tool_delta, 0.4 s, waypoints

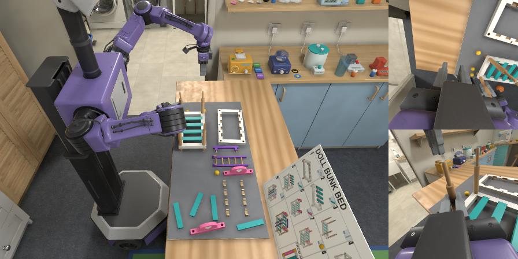R -77 821 951, 69 15 71, 72 0 -70, 15. L 37 736 1122, 0 100 -1, 1 -1 -100, 29. Base. Camera 926, -1 72 69, 100 1 0

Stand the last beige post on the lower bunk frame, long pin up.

R500500500500500500485 L501500500 B500500500
